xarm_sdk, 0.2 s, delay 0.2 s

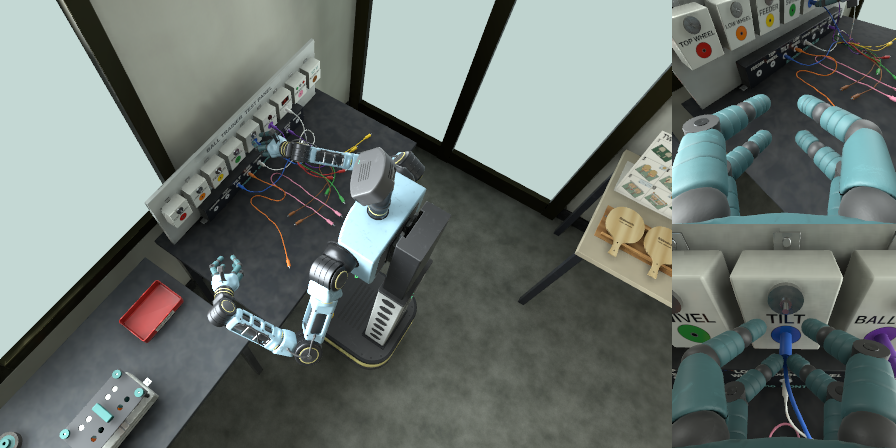R 655 -119 211, 92 3 -40, 3 -100 0, 29, tips 19 -22 131, 19 23 131, -19 10 131, -19 -8 132. L 403 359 254, 59 -69 -43, -76 -65 0, 22, tips 19 19 131, 19 -19 131, -19 -19 131, -19 19 131. Base. Camera -207 664 1731, 24 -39 -89, -82 -57 3
right.set_servo_cartesian([654.9, -118.9, 211.4, -179.6, -66.4, 1.6])
right.set_gripper_position(220)
right.move_thumb(18.6, -22.5, 131.2)
right.move_index(18.6, 22.6, 130.9)
right.move_middle(-18.6, 10.1, 131.0)
right.move_ring(-18.6, -7.9, 131.8)
left.set_servo_cartesian([402.8, 359.2, 254.1, -179.9, -64.8, -49.7])
left.set_gripper_position(168)
left.move_thumb(18.6, 19.0, 130.9)
left.move_index(18.6, -19.2, 130.9)
left.move_middle(-18.6, -19.4, 131.1)
left.move_ring(-18.6, 19.0, 131.1)
base.move(0.0, 0.0, 0.0)

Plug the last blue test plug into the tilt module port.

right.set_servo_cartesian([652.8, -119.3, 212.0, -179.6, -66.5, 1.6])
right.set_gripper_position(171)
right.move_thumb(18.6, -19.5, 131.2)
right.move_index(18.6, 18.6, 130.9)
right.move_middle(-18.6, 22.9, 131.0)
right.move_ring(-18.6, -23.4, 130.2)
left.set_servo_cartesian([402.1, 359.1, 254.3, -179.8, -64.9, -49.9])
left.set_gripper_position(170)
left.move_thumb(18.6, 19.5, 130.9)
left.move_index(18.6, -19.5, 131.0)
left.move_ring(-18.6, 19.5, 131.2)
base.move(-0.4, 0.0, 0.0)
